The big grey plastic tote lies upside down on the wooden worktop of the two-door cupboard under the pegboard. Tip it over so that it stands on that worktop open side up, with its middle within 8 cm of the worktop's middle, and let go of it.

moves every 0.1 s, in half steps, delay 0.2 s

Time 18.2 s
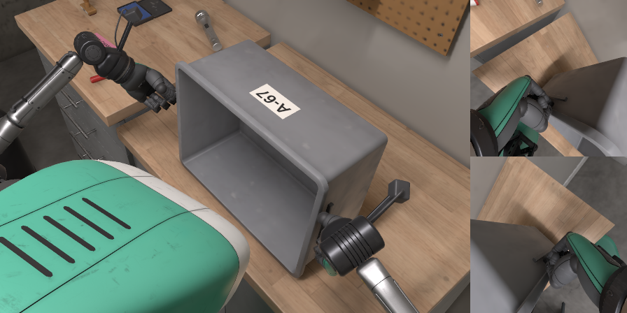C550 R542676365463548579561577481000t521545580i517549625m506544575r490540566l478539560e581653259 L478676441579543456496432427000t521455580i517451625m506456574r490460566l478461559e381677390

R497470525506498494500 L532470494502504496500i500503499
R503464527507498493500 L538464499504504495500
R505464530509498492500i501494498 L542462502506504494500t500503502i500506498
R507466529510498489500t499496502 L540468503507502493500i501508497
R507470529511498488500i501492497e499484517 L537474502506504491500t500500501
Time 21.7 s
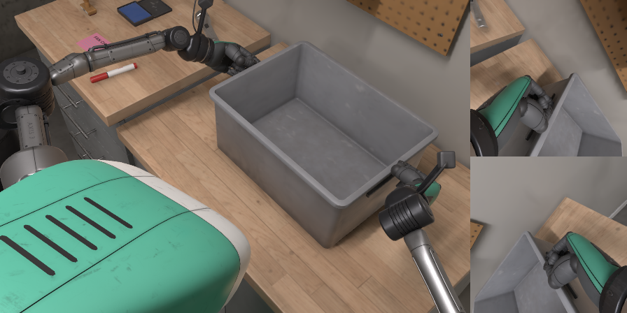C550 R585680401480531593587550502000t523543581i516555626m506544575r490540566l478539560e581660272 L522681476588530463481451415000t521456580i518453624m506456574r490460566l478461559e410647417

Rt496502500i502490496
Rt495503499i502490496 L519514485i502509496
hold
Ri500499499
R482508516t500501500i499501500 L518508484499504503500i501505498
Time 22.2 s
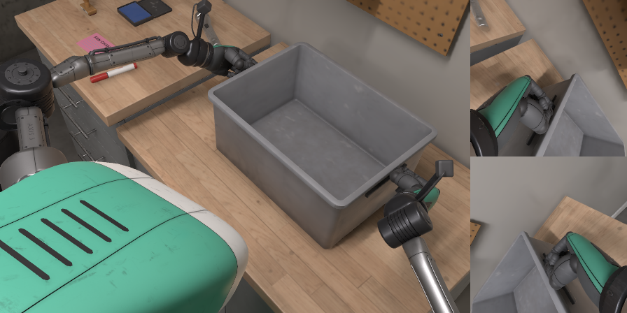C550 R585683400480530593587549503000t520544580i518544623m506544575r490540566l478539560e581662271 L521683477588530463481452414000t521458581i519460621m506456574r490460566l478461559e410648417

Rt501501500i499502500 Li501504498
Ri499502500 Li501503498
Rt501501500i499503500 L519510485i500502499
Ri499504501 Li500502499
R485510514i499505501 L519508485i499500500
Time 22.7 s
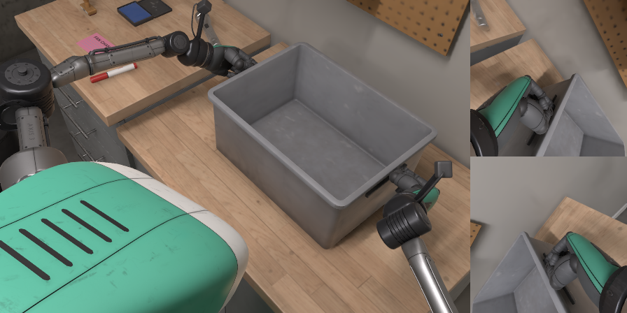C550 R585683400481530594587548503000t521544580i518544623m506544575r490540566l478539560e581663271 L521684476588530463481452415000t521457581i519459622m506456574r490460566l478461559e410648417

R494512502i499505501 L508510497i499498501
R505514485i498506501 L493512512i498495502
R507510462i499504501 L468506516i499498501
R500496438 L440496510i499498501
R484486420i500501500 L418486498i499498501
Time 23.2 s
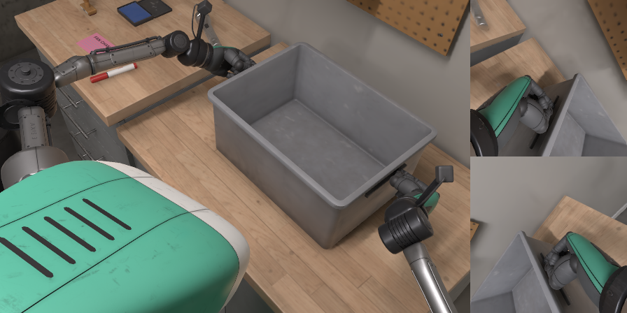C550 R586685398479530593587549504000t521544580i517547624m506544575r490540566l478539560e581663269 L520685478587530462480451415000t521456580i518456623m506456574r490460566l478461559e411648417

R473482410e493484416 L408478491
R466478410i500501500 L408474483i500498501
R461472414i500501500 L411472477
R458472417 L412472474
R456470421i500501500 L413470473
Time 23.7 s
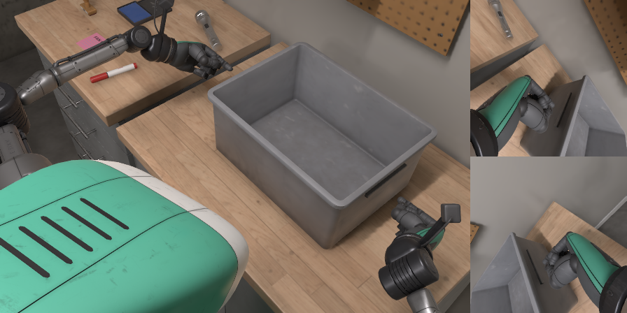C550 R580681377480530593587548503000t521544580i518546624m506544575r490540566l478539560e580661250 L498681476587531462480451415000t521456580i517453624m506456574r490460566l478461559e396656410

R461476432 L425474477
R470480446 L442478480e475526469
R483490470i500501500 L469488489e487510484
R495496492 Le493498493
hold
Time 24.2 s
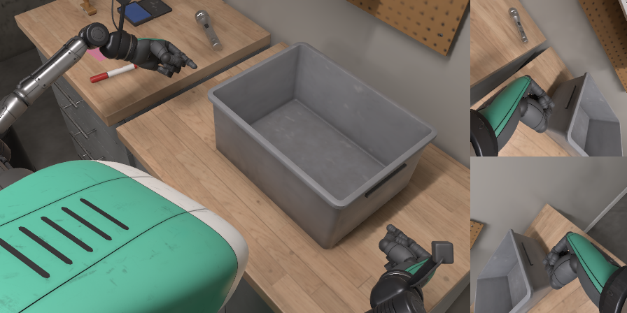C550 R570675359480530593587548503000t521544580i518545624m506544575r490540566l478539560e574657232 L479675470588530462481451415000t521456580i518453624m506456574r490460566l478461559e385668398

L501500502
hold
hold
R501498497
L499498498
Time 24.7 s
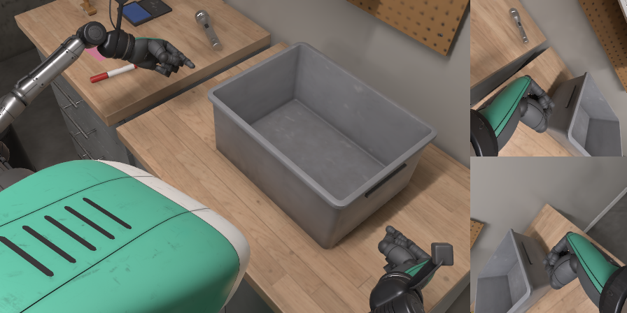C550 R570675359479530593587549504000t521544580i518545624m506544575r490540566l478539560e574657231 L479675470587530462480451415000t521456580i518453624m506456574r490460566l478461559e384667398

hold
L500498500502500499500
L500500500
hold
hold
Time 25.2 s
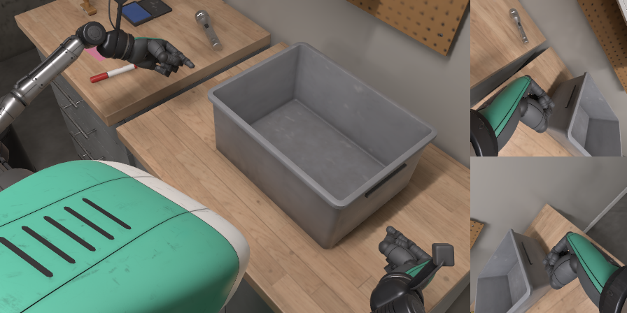C550 R570674359479530593587549504000t521544580i518545624m506544575r490540566l478539560e573657231 L479674470587530462480452415000t521456580i518453624m506456574r490460566l478461559e384668398

hold
hold
hold
hold
hold
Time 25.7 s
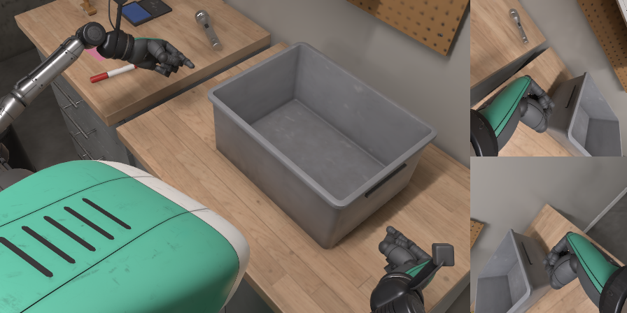C550 R570674359479530593587549504000t521544580i518545624m506544575r490540566l478539560e573657231 L479675470587530462480452415000t521456580i518453624m506456574r490460566l478461559e384668397

hold
hold
hold
hold
hold
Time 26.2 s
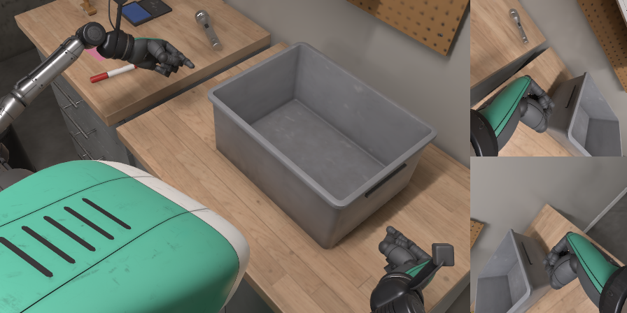C550 R570674359479530593587549504000t521544580i518545624m506544575r490540566l478539560e573657231 L479675470587530462480452415000t521456580i518453624m506456574r490460566l478461559e384668397

done
